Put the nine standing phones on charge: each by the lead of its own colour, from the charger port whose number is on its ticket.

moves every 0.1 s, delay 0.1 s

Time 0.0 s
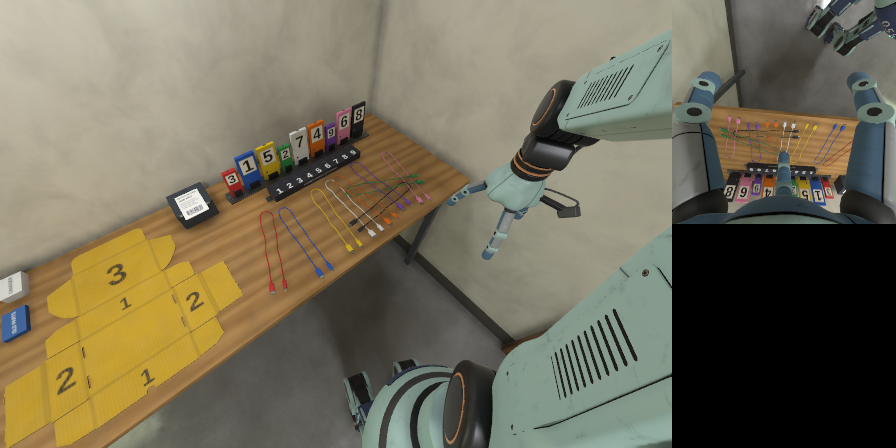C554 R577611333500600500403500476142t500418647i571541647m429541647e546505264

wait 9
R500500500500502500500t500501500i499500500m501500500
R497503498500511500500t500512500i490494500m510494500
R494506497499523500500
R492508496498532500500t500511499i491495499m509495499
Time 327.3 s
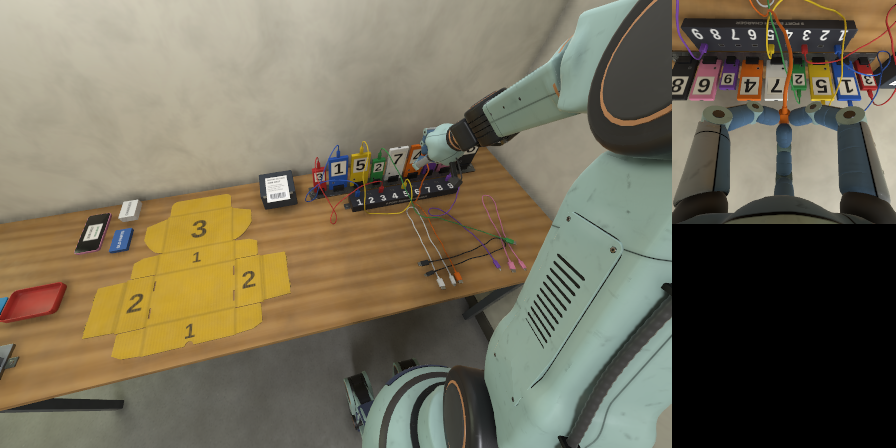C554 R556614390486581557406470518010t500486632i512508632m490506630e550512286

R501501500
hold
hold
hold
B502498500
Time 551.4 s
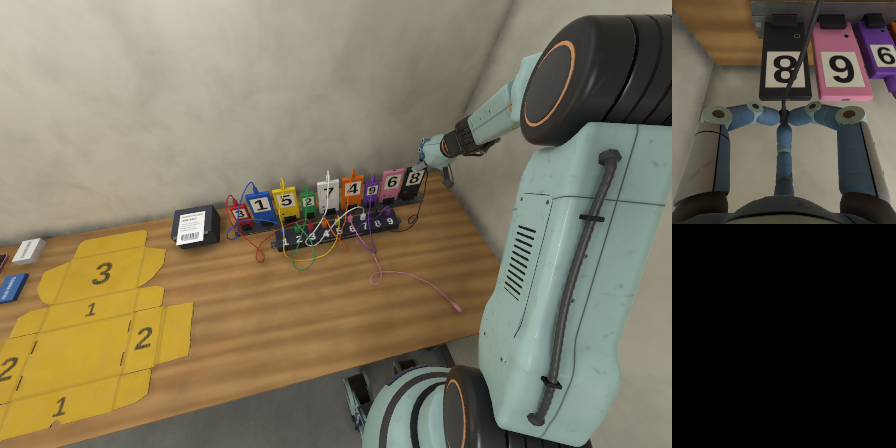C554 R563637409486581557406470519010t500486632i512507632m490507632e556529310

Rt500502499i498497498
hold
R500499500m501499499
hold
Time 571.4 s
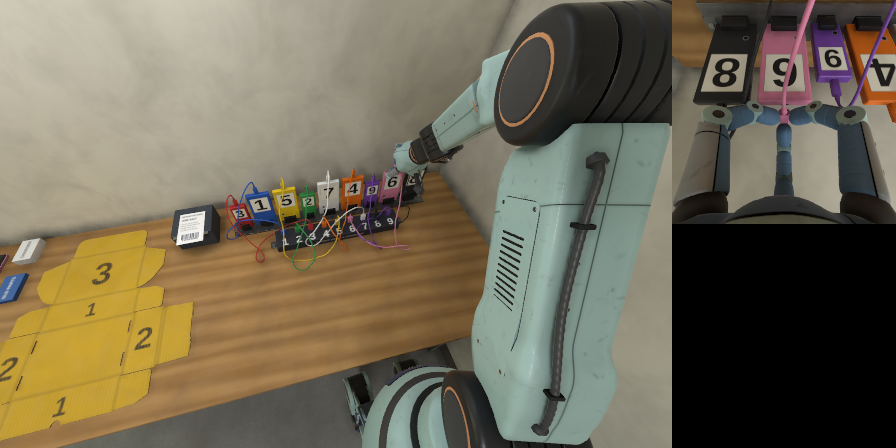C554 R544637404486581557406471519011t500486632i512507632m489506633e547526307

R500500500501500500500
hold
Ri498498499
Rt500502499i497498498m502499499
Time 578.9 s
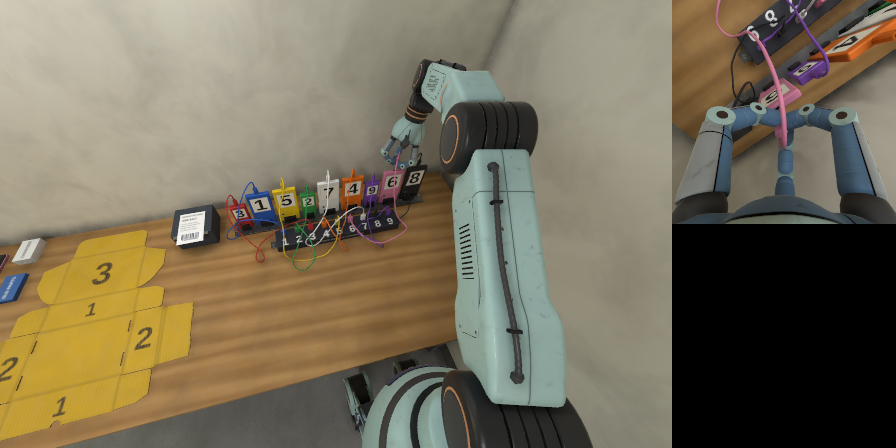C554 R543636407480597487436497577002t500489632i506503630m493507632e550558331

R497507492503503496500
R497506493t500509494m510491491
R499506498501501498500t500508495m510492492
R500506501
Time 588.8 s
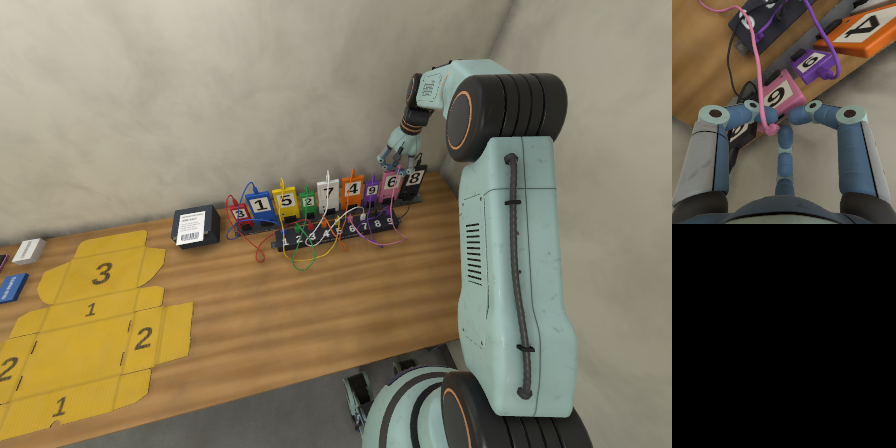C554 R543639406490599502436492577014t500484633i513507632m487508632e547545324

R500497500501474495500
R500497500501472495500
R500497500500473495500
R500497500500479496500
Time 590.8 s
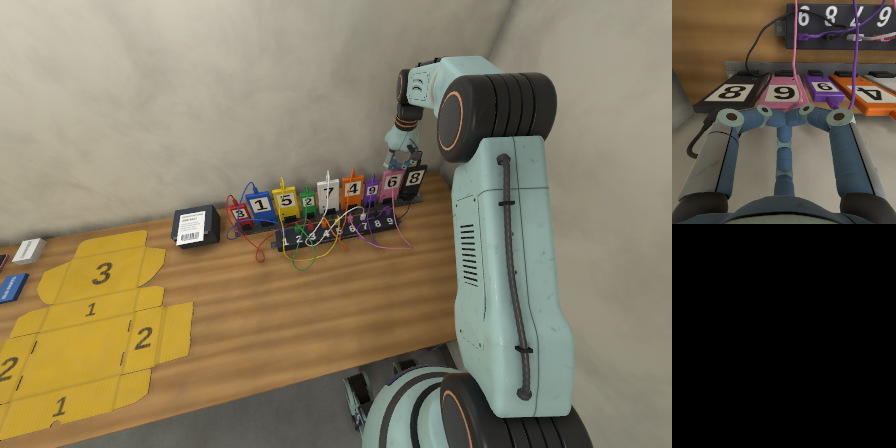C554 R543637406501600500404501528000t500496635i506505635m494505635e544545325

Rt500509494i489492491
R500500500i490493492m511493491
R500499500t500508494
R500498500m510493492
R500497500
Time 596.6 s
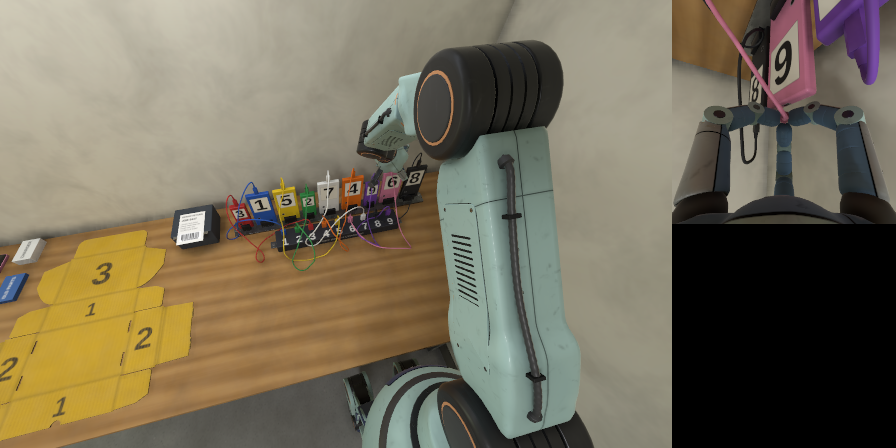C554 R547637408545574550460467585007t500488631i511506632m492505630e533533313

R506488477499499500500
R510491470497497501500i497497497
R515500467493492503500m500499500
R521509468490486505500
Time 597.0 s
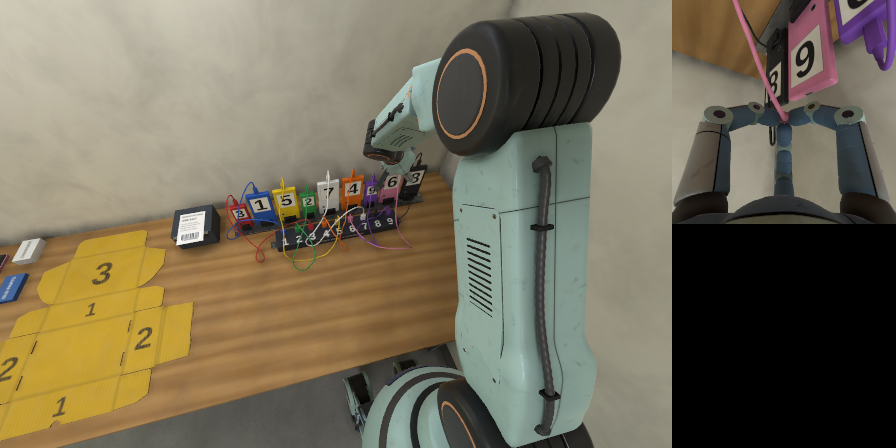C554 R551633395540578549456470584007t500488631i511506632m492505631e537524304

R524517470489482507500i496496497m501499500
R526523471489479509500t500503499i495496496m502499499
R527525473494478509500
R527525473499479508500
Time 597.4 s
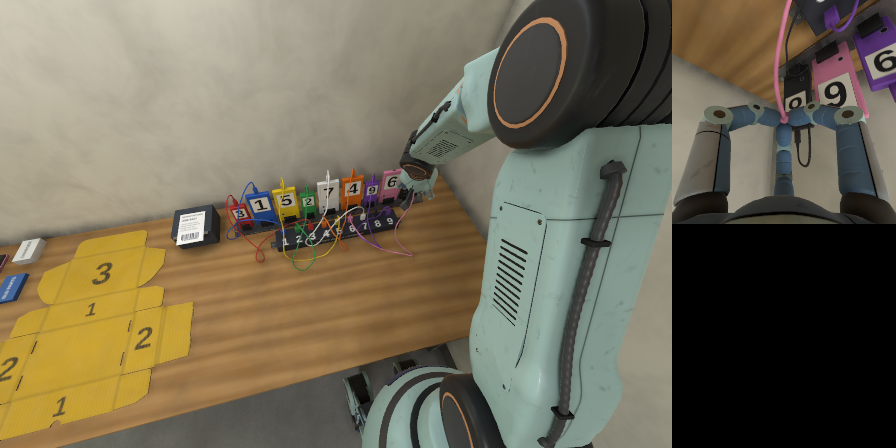C554 R560641384520587546438475574007t500488631i511506632m492505631e547520300

R522523474502482505500t500502499m500499500
R518520477503486501500i496497497m499500501
R518519479504488499500
R520522477506487498500
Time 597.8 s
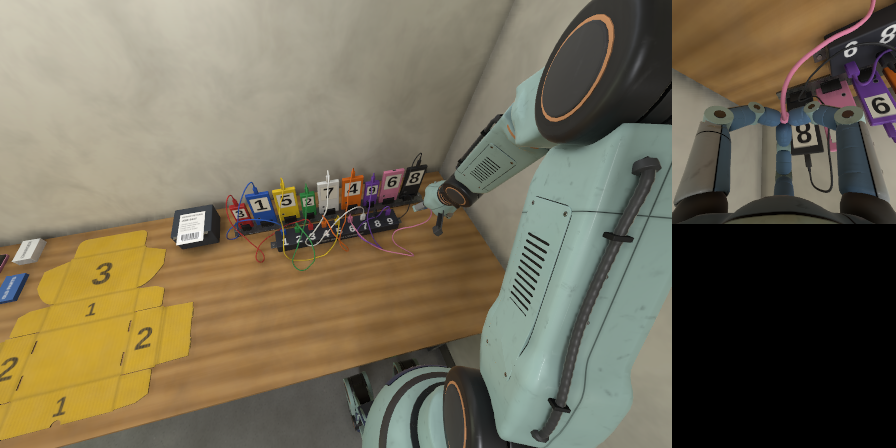C554 R569650374503586552423469556007t500488632i511506632m491504631e555522302

R522526474508487496500
R520528478507490495500
R514529484505493496500
R507530491503496498500
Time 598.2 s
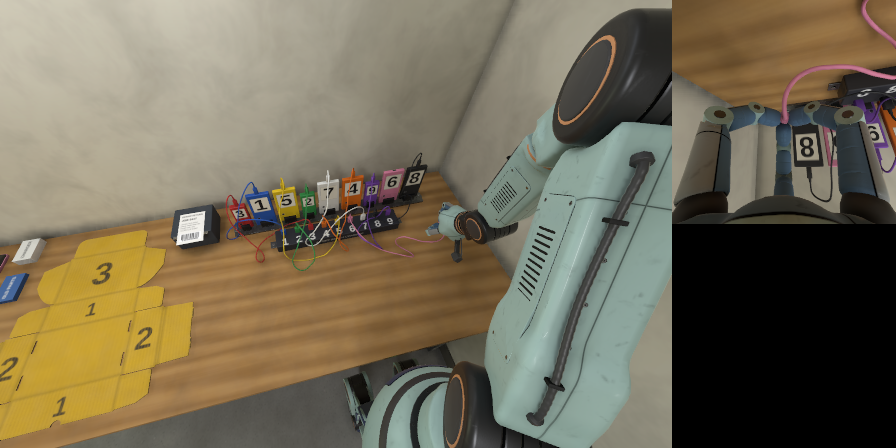C554 R578663364498580560413469538007t500488632i511506632m491505632e565530309

R502530496
R500527499500500499500
R500523500500500499500
R500518500
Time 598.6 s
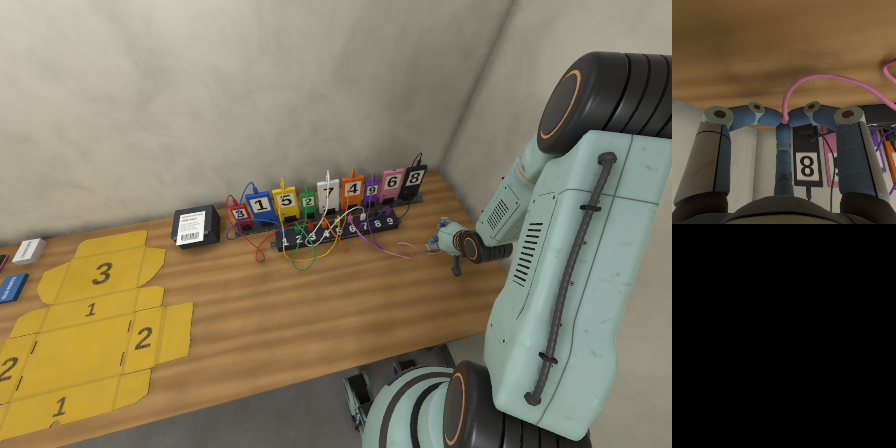C554 R578674363498579561412469537007t500488632i511506632m491505632e570540317

R500513500
R500507500
hold
Ri496496496m502500499
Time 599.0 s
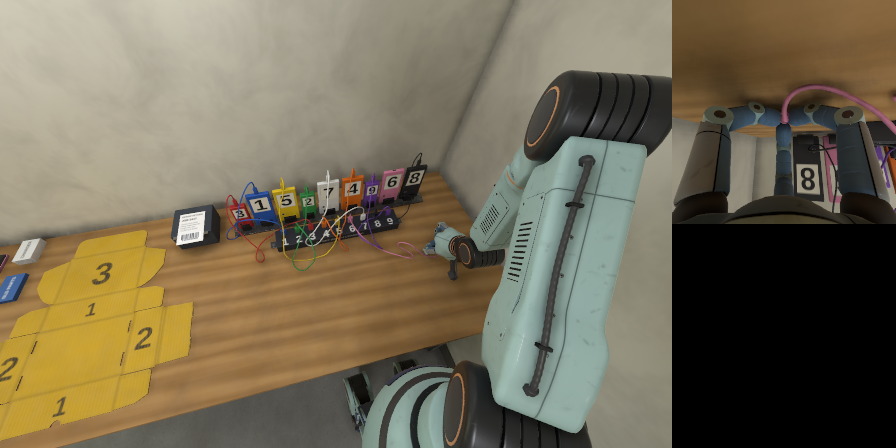C554 R579678363498579561412469537007t500488632i511506632m490505632e571543319

hold
Rt500503498i495495495m503499498
R500501500
R500502500t500502499i496496497
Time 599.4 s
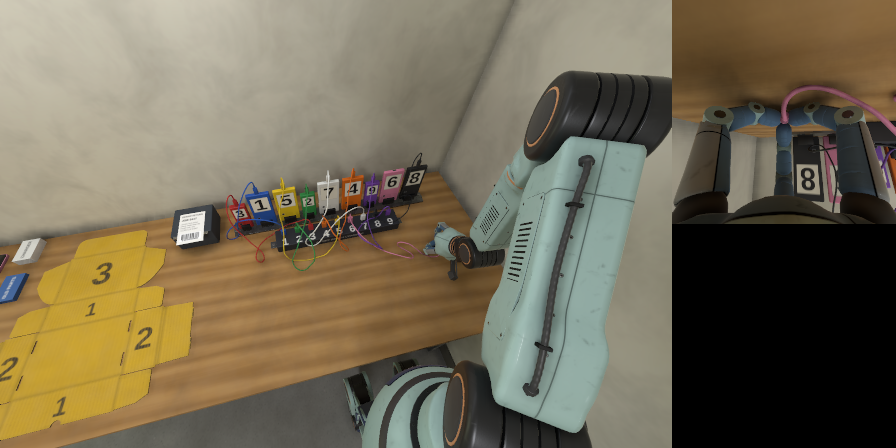C554 R579678363498579561412469537007t500488631i511506632m490505632e571543319

Rt500501500i498499499m501500500
Rt500499500i501500500m499500500
R500501500t500497500i503502500m497501500
R500500500t500494500i505503500m495502500
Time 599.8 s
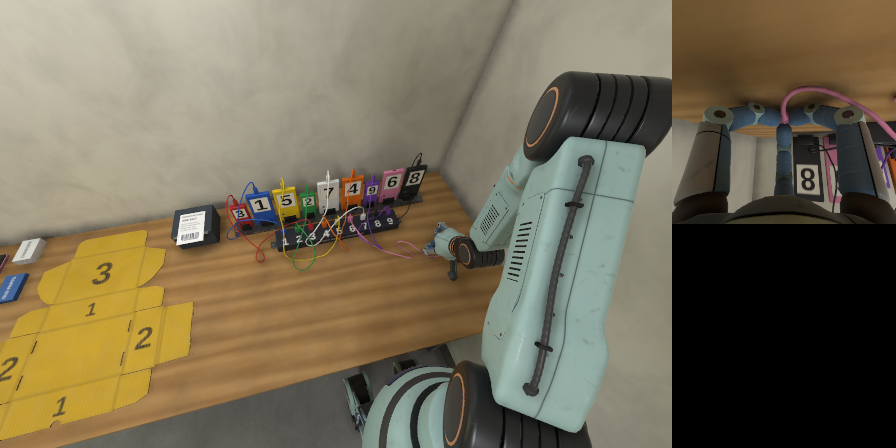C554 R579678363498579561412469537009t500487631i511507632m490506632e571543319

R500498500t500493501i507503501m493504501
R499496500t500493501i507503501
R500494500t500497501i503501501m497502501
R500492500499500501500
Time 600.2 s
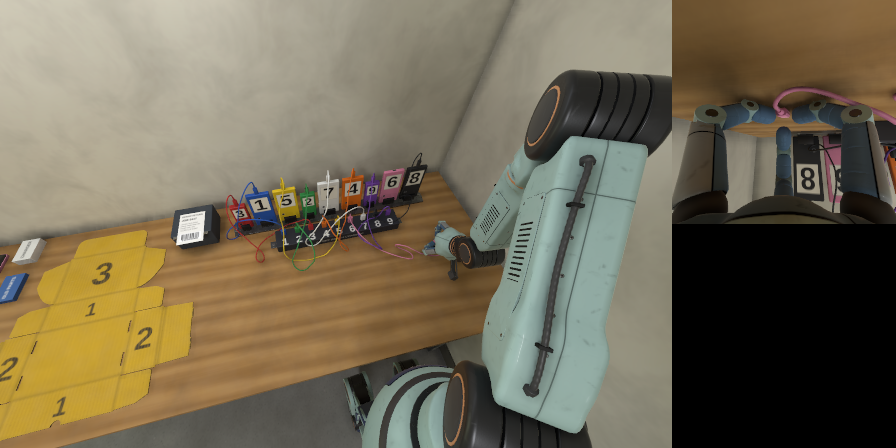C554 R578677363498579561412469537024t500479632i518510633m483509632e570542318

R500490501495500504500t500501500i499500500
R500490501491500507500
R500490500487500505500
R500491499484499501500
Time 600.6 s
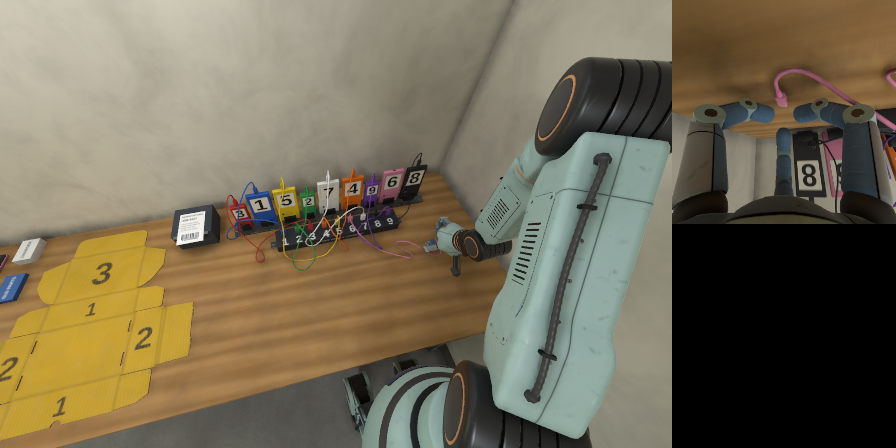C554 R578673362493584553414467540023t500480632i517510633m483509633e569536314

R499492499485499496500
R500492500487499492500
R500495500492499494500
R501498500
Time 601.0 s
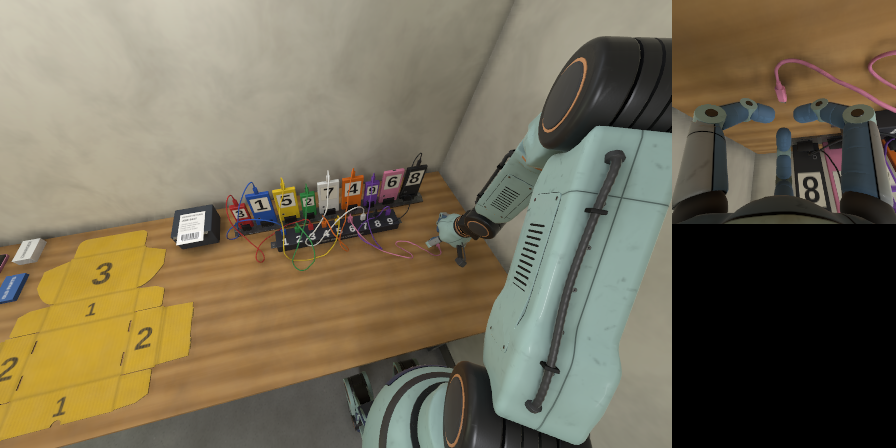C554 R578670362498593536412482544023t500480632i517510633m483509633e564531311

R500500500
hold
hold
hold
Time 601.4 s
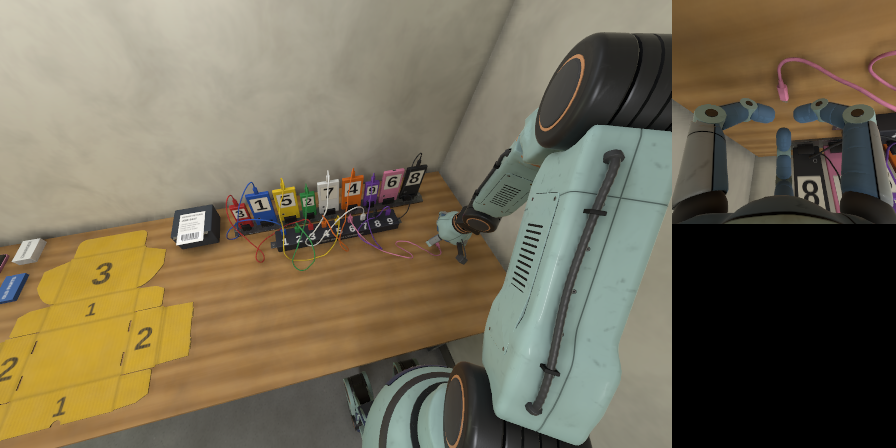C554 R578670362499594534412483544023t500480632i517510633m483509633e564531311

R501510498498494499500t500501500i498499499m502499499
R501518496497489499500t500503498i495497497m505498497
R501519496497490500500t500501500i498499499m502499499
R501515498499493500500i500500501m499501501
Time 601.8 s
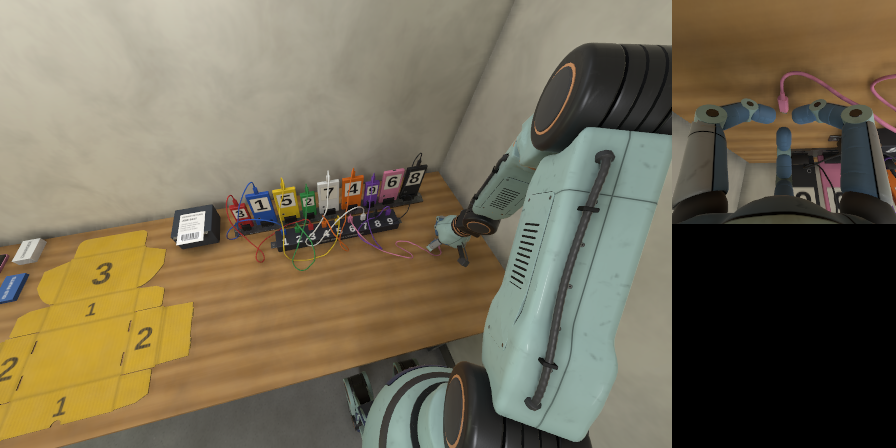C554 R579676360495595531407485533018t500482632i514508631m486508631e566536314

R500512499
R500510499t500504501i497498501m503498501
R500506501
R500503502t500501500i499499500m501499500
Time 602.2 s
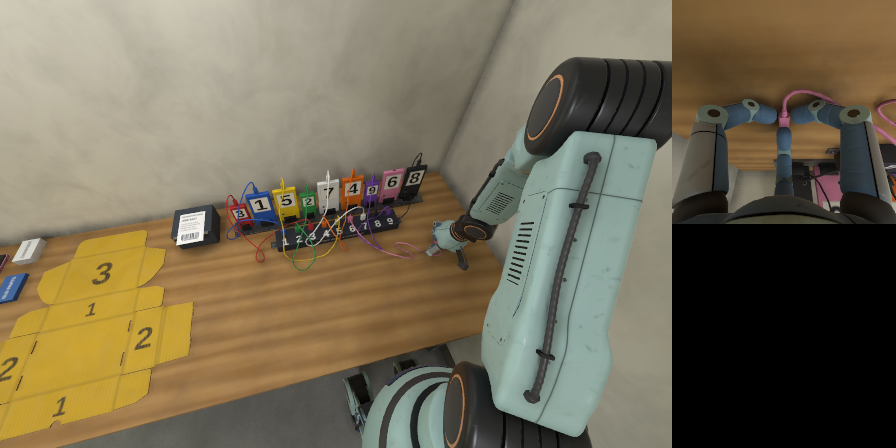C554 R579679360495595531406485531015t500485633i513508632m486508632e567539317

R499503502499500500500t500502498i496498497m504497498
R500503502t500504498i494497497m506497498
R500502502t500504498i495497497
Rm504498499
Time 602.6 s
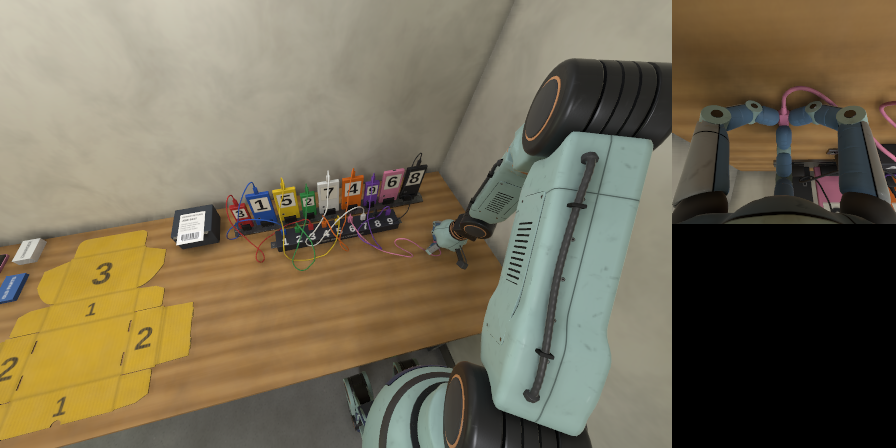C554 R578680361495595530406485531009t500486632i512507632m491505629e567539317

Rm502499500
Ri495496497
hold
hold
hold
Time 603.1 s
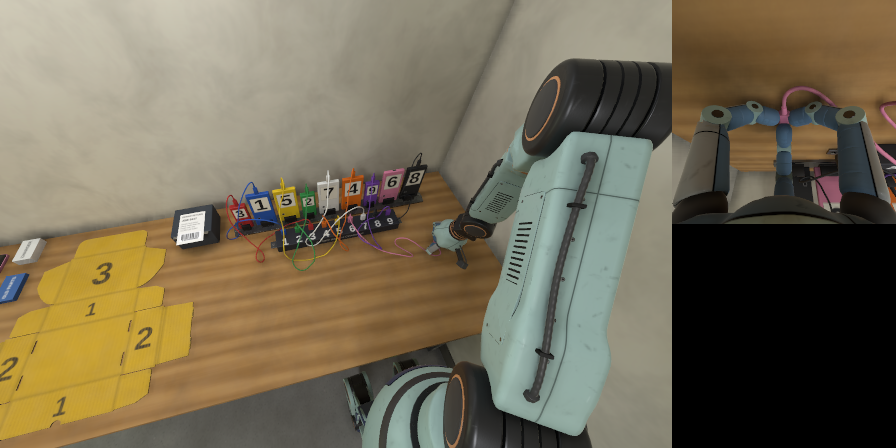C554 R578680361495595530406485531008t500486632i511507632m492505628e567539317

R500494501
R500486501501500500500
R500479501503499501500t500503499i497497498m500500501
R500473502505499502500t500502499m499500501
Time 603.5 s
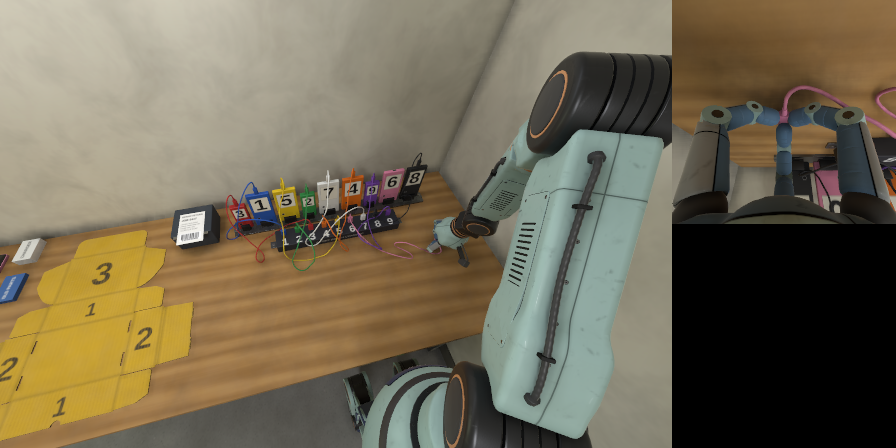C554 R578674361494595532406484530007t500486632i510508632m492505629e566535314

R499464504508498502500
R498457506511497503500i498497498m498501501
R496454512512496503500t500501500i499498499m498501502
R494455519511497502500
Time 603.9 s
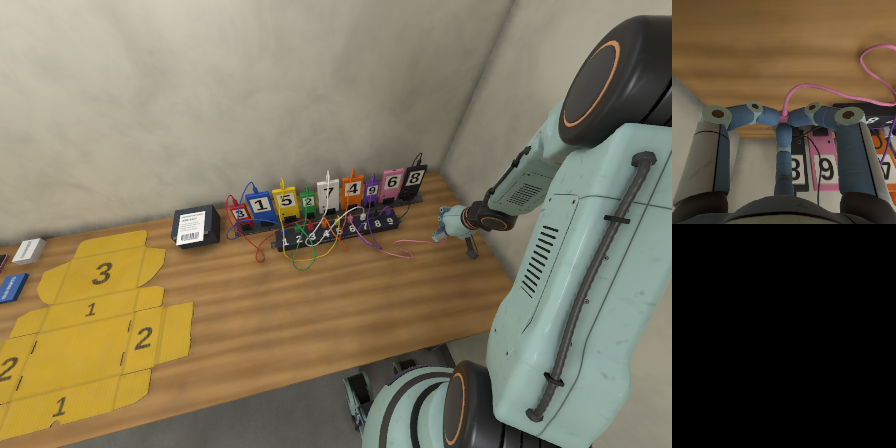C554 R577654366489588547406476523009t500486632i511508632m491505630e564524303

R490460526508498502500m500500501
R487462533506498502500t500502499
R486464536505499501500t500501499m499501500
R486465536505500501500i499498499m499501501
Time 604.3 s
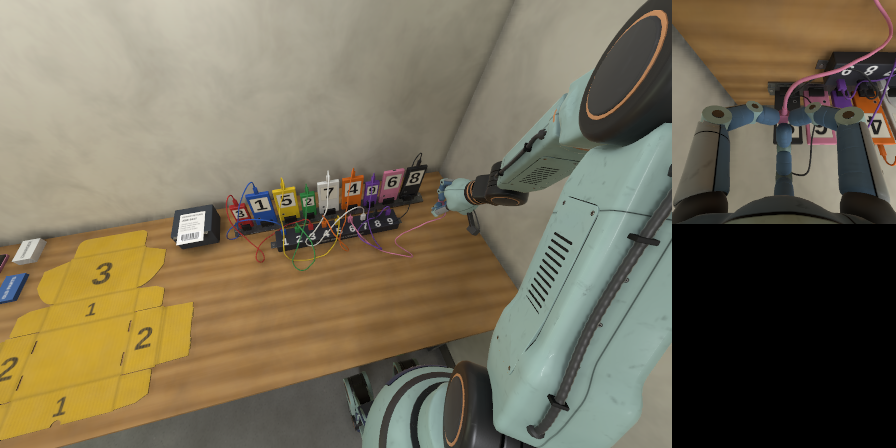C554 R572640378486583553406472519009t500486632i511508633m491505631e559519297

R486464537505500501500m498501501
R486464536504500501500
R488470530504501501500i498498498m500499500
R491477523t500502499m501500500
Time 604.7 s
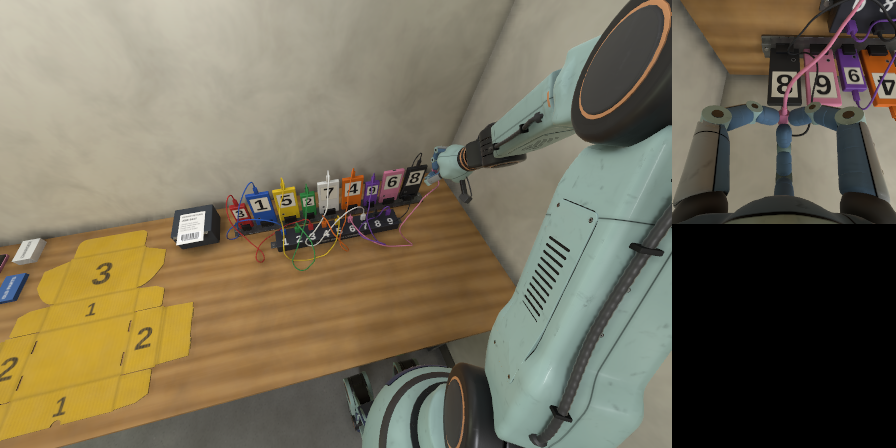C554 R566625393486580558406470518010t500486632i511508633m489506631e555518295

R495487513
R498496505501500500500
hold
hold
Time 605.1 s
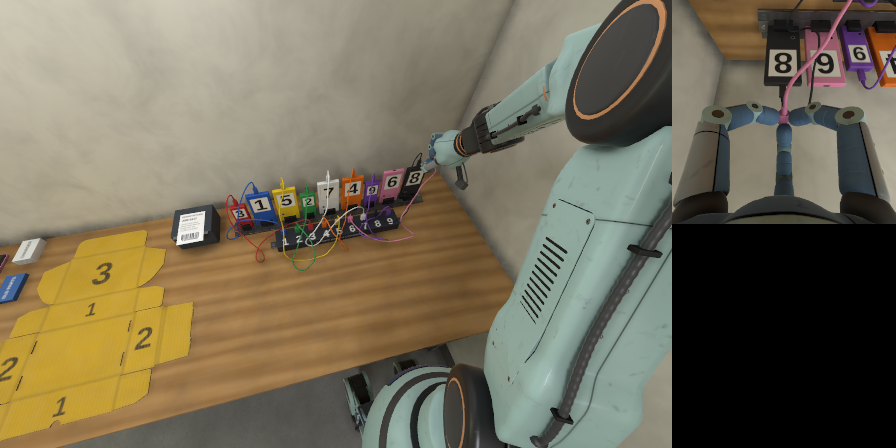C554 R565622396486579560406470518010t500486632i511508633m490506631e554518295

hold
hold
hold
hold
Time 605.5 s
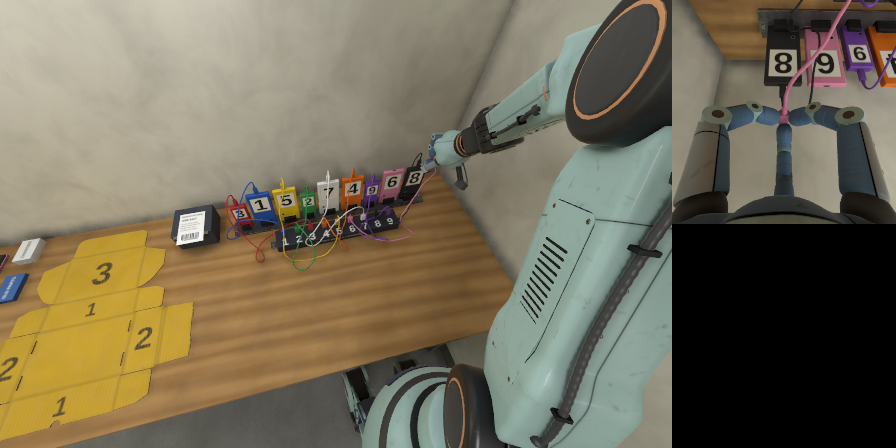C554 R565622396486579560406470518010t500486632i511508633m490506631e554518295

hold
Rm499500500
B500503500
B500510500
B499519500
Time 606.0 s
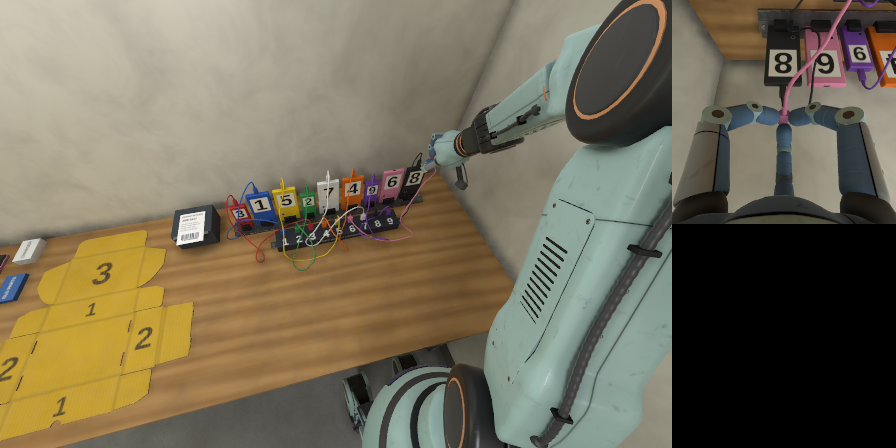C554 R565622396486579560406470518010t500486632i511508633m490506631e553518295

Rm501500500 B499526499
B499529499
B499528499
B500525500
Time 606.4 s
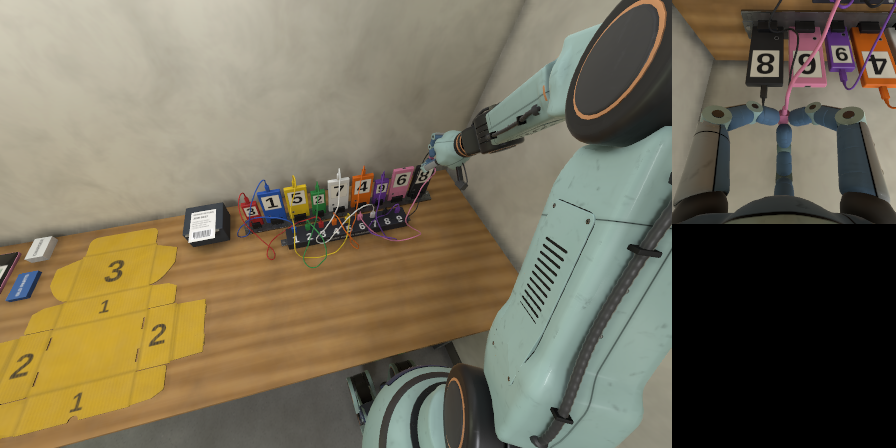C554 R565622396486579560406470518010t500486632i511508633m490506631e553518295

B500518500
B500509500
hold
hold
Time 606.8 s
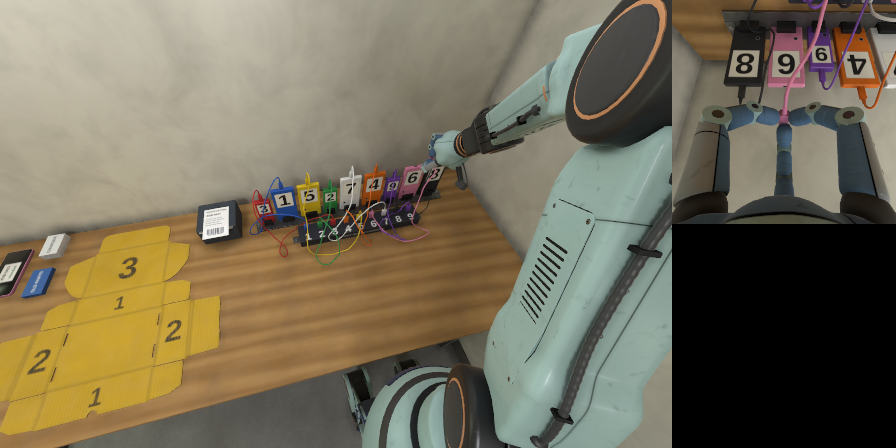C554 R565622396486579560406470518010t500486632i511508633m490506631e555518296

hold
hold
hold
hold
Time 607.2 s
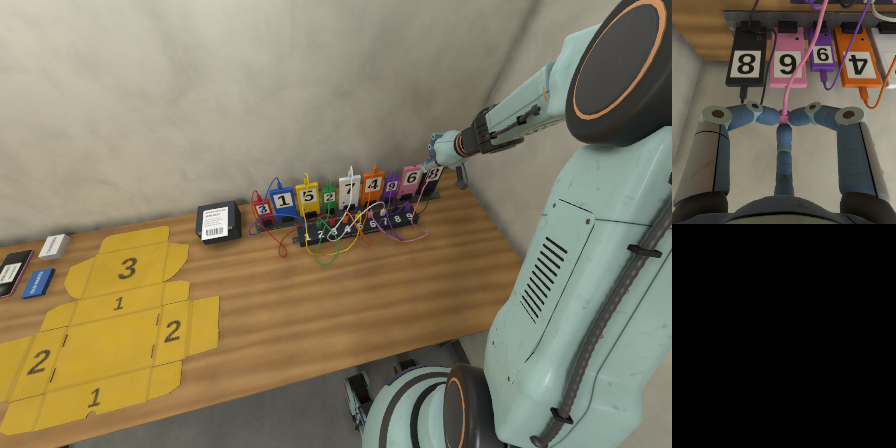C554 R565622396486579560406470518010t500486632i511508633m490506631e554518295

R500501501
R498507506m499500501
R496514512499500500500
R495517515498500500500
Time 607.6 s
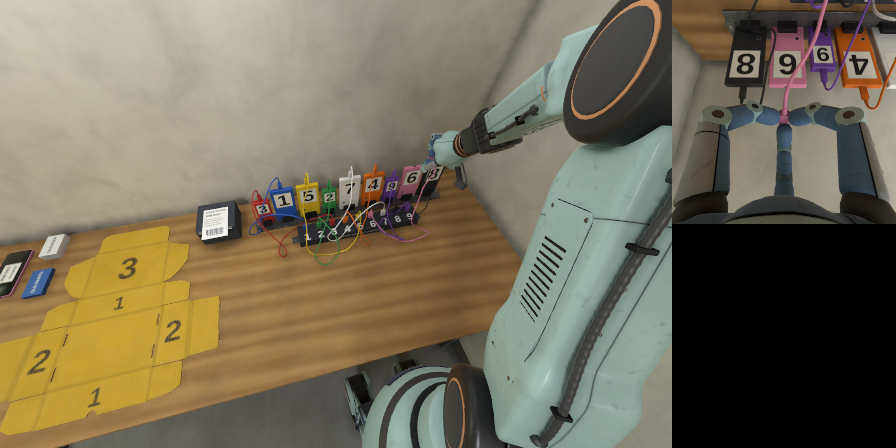C554 R564625399486579559406470518010t500486632i511508633m490506631e555520299

R495518516
R494519517499500500500
R494519517
R495517515499500500500t500501499
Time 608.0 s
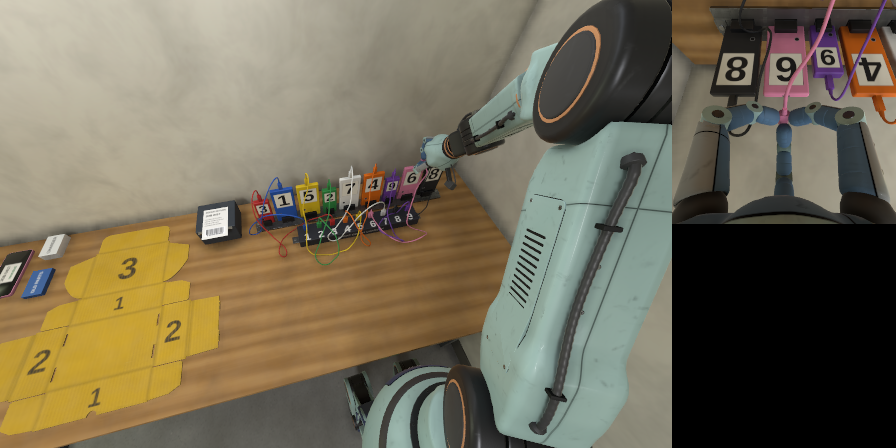C554 R562633406486581557406470518010t500486632i511508633m490506631e555526307

R496514512i498498499
R497509507
Rt500502500m501500500
Rt500502499i498497498
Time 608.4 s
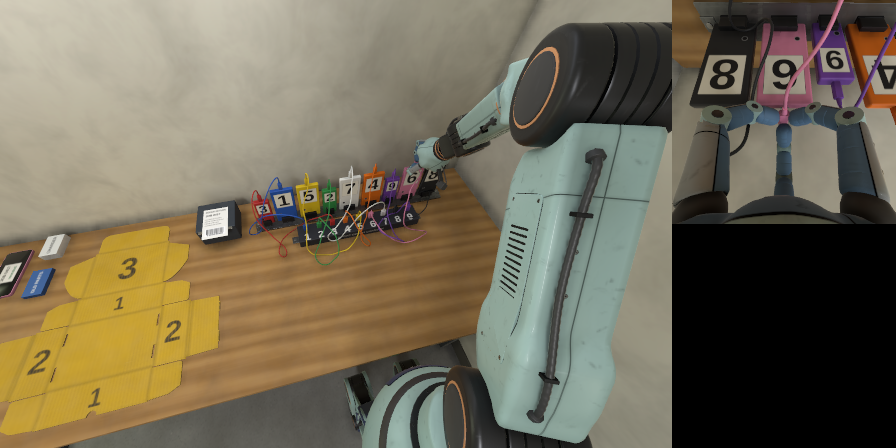C554 R560637409486581557406471519010t500486632i511508633m490506632e555530311

R501499500
Rt500502499
R500500501499500500500i499498499m499500501
R499502500495499499500t500501500
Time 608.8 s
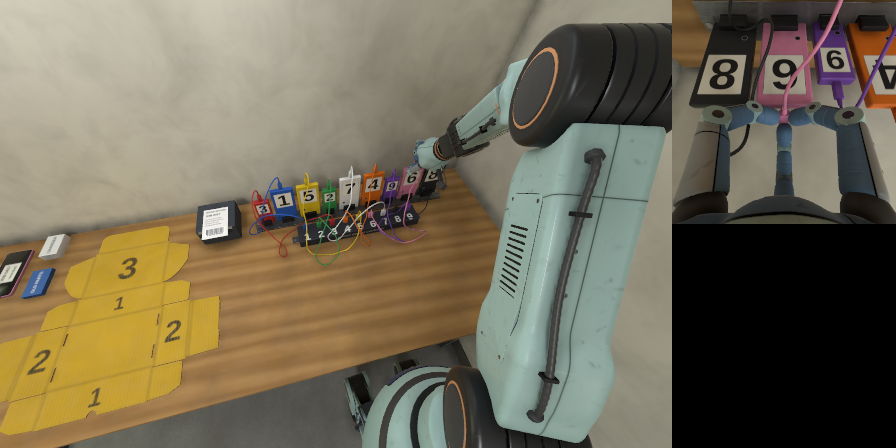C554 R561637409486581557406470519009t500486633i511508633m491506631e555530311

R499504499491499499500
R500505499490500498500
R501505499492500497500
R500506499495500498500
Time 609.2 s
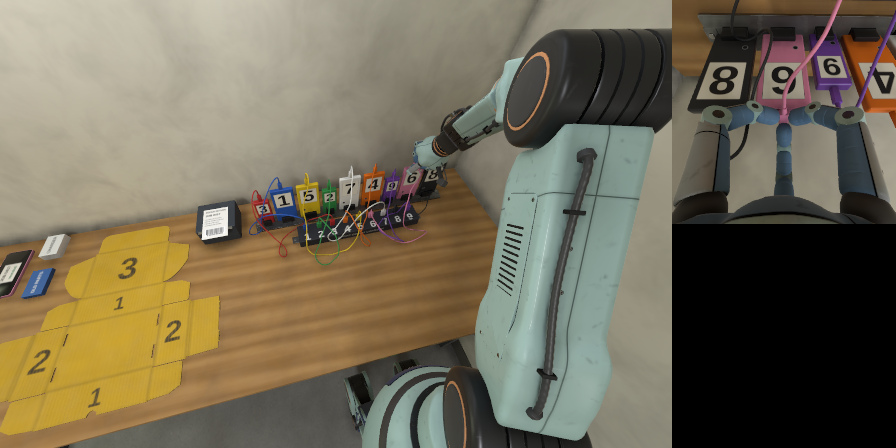C554 R561639409488588547405475521010t500486633i511508633m490506632e555532313

R500506500
R500506500t500500499i500499499m499501500
R500507500500500500500t500498500i502500500m497502501
R499507499502499502500t500497500i504501500m496502501
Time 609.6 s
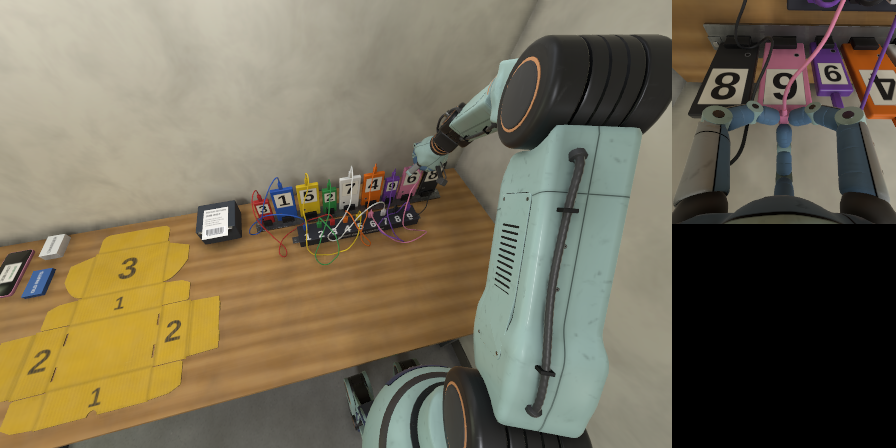C554 R561640409489589545405477522010t500486632i511508632m489506631e555533314

R500507499505499505500t500497500m496502502
R500506500507499506500t500498500i503501500m496503503
R500505500509499505500m496503504
R500505500510500503500m496503505
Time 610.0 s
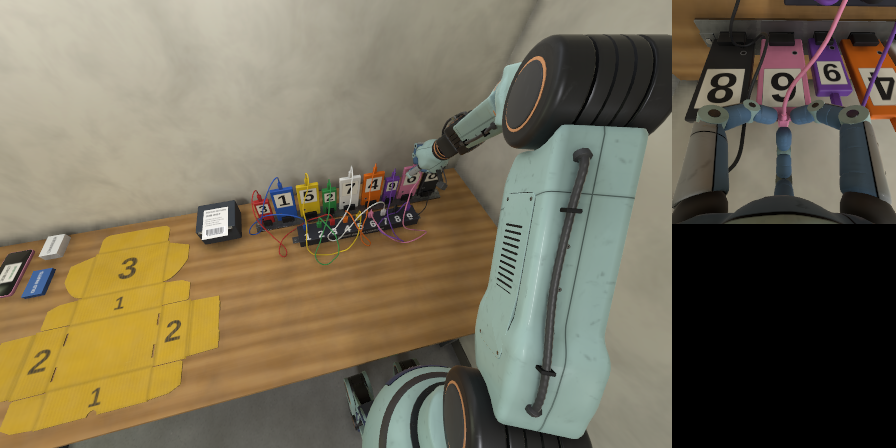C554 R560641409482583553407468517018t500483632i515509632m485508630e557532313

R501505501509501501500
R500505501509502500500m499501504
R500505500509502499500t500501500m499501502
R500503500510501500500t500503499i497498498m504498497
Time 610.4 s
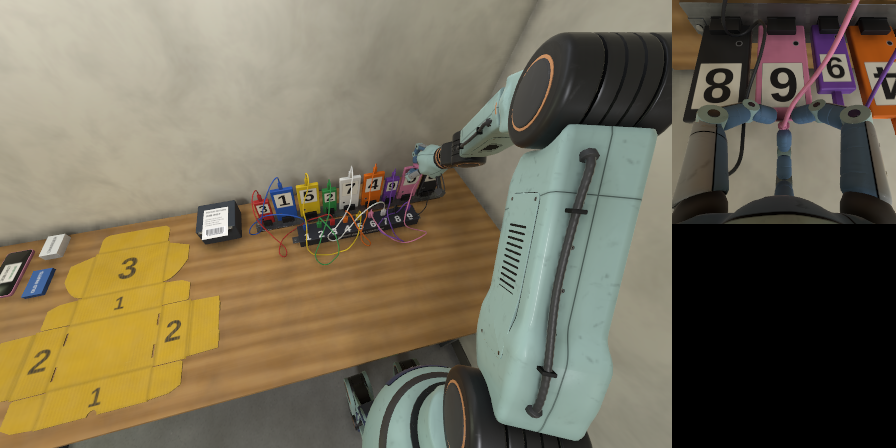C554 R560642409482575563407465515021t500482632i515509633m482511634e557532313

R500502501510501501500t500504498i495497497m506496496
R501502501507501501500
R501501501503500500500
hold
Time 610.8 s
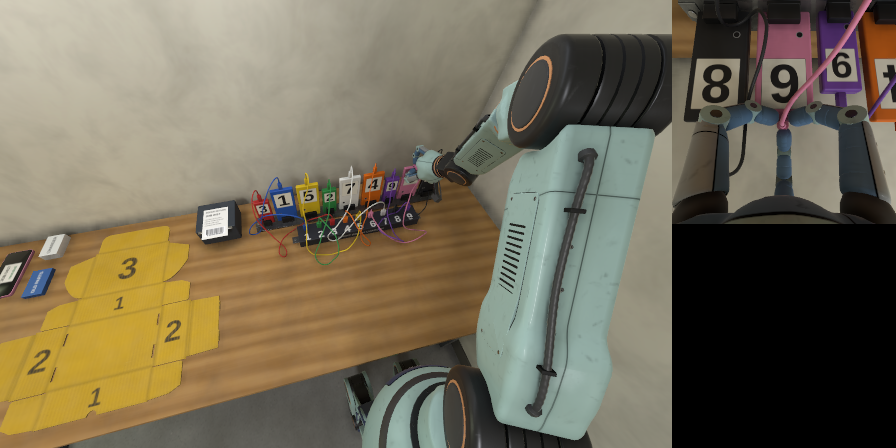C554 R560642410482567572408463511014t500485631i511507630m484509632e557532313

Rt500502500m505497498
Ri497499499m505497497
Rt500503499i497498498m506496496
R500500501t500504499i496498498m507496496
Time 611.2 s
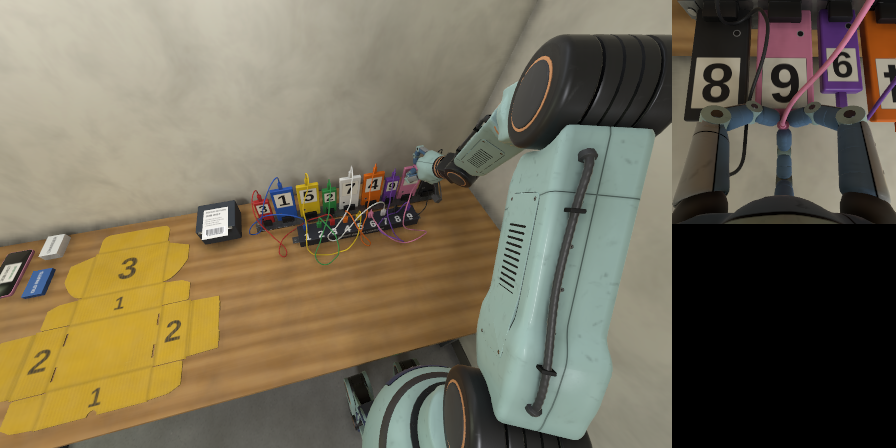C554 R560642410482567572408463511013t500486631i511506630m485509631e557532313

R500499501t500504498i495497498m508495496
R500499501
R500499501t500504498i494497497m508496496
R501499501t500504499m507496496
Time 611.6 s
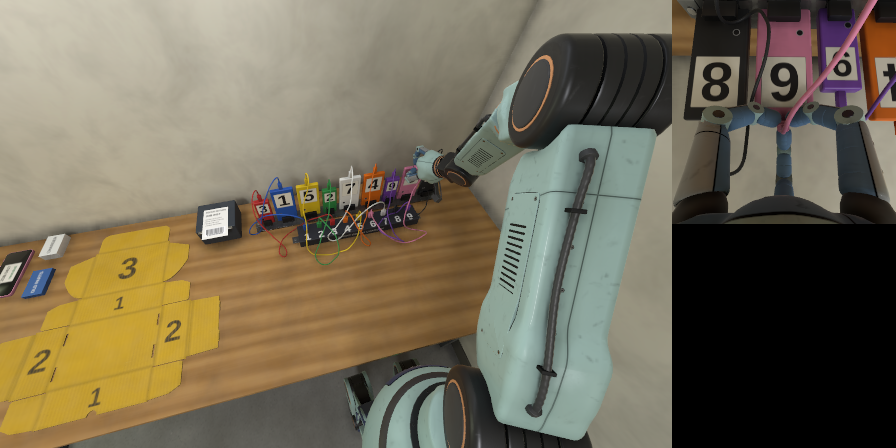C554 R560641410482567572408463511009t500488630i510505630m487507631e557532313

R501499501m507496496
Rt500504499
Ri493497496
Rt500504498m506496496
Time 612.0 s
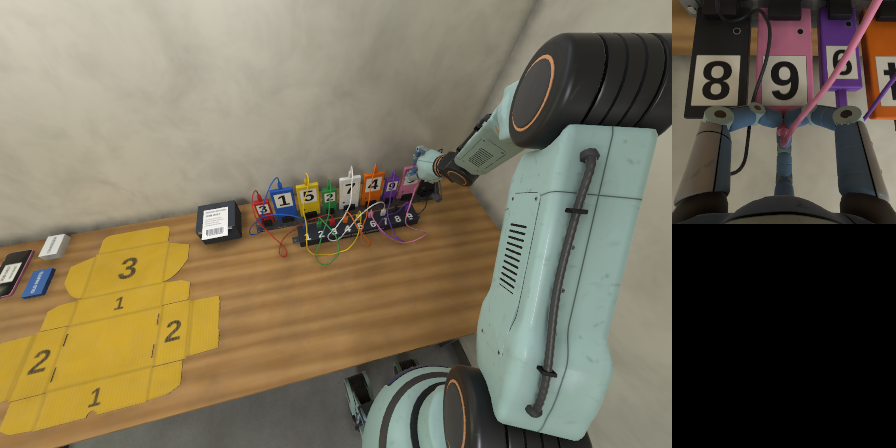C554 R560641410482567572408463511006t500489630i509504629m489507631e557532313

R500500500t500503499i495498498m506496497
Ri496498498m505497497
R500498500500500499500t500504499i495498498m506496497
R499493501499501496500t500506497i492496495m509495494
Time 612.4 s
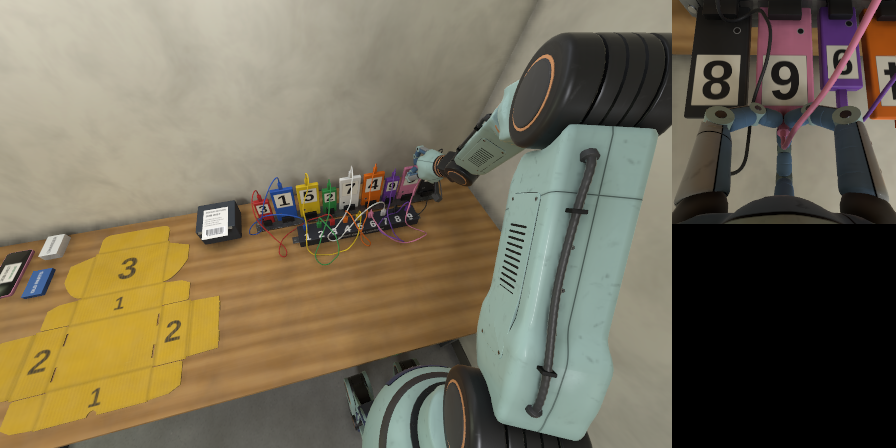C554 R561641410482567572408463511006t500489631i509504630m489507631e557531313

R499489501497503492500i491496495
R498489501493506485500t500507496m510494493
R499491503490508479500
R497493503484509477500t500508496i490495493m511493492
